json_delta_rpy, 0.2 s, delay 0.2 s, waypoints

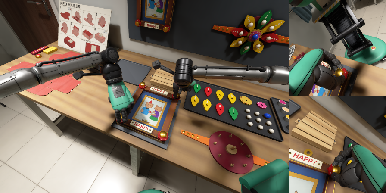R 477 -323 58, 1 0 -100, 62 -79 1, 16, tips 14 29 124, 24 58 125, 7 63 126, -10 43 56, -22 42 51. L 430 -44 58, -1 -1 -100, 99 13 -1, 16, tips 17 -30 124, 23 -60 125, 5 -61 125, -10 -43 56, -22 -42 51. Base. Head -19 39. Camera 146 -27 472, 63 -26 -73, -33 -94 5

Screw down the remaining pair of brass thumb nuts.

{"right": {"position": {"x": -1.5, "y": -1.5, "z": -0.3}, "rotation": {"roll": 0.0, "pitch": -0.1, "yaw": -9.8}, "grip": 0.01, "thumb": {"thumb_x": 7.0, "thumb_y": 27.1, "thumb_z": -10.1}, "index": {"index_x": -2.4, "index_y": -9.2, "index_z": -3.8}, "middle": {"middle_x": -1.9, "middle_y": -16.5, "middle_z": -8.0}, "ring": {"ring_x": 0.5, "ring_y": -1.2, "ring_z": 1.0}, "little": {"little_x": 0.7, "little_y": -0.9, "little_z": 1.0}}, "left": {"position": {"x": -0.1, "y": -1.2, "z": 0.6}, "rotation": {"roll": 0.4, "pitch": -0.7, "yaw": -9.8}, "grip": 0.00, "thumb": {"thumb_x": -8.6, "thumb_y": -26.1, "thumb_z": -11.0}, "index": {"index_x": -1.7, "index_y": 12.5, "index_z": -4.7}, "middle": {"middle_x": 0.5, "middle_y": 13.8, "middle_z": -6.5}, "ring": {"ring_x": -0.1, "ring_y": -0.3, "ring_z": -0.2}, "little": {"little_x": 0.7, "little_y": 0.9, "little_z": 0.6}}, "base": {"forward": 0.0, "left": -0.2, "turn_left": 0.0}, "head": {"pan": 0.9, "tilt": 0.0}}
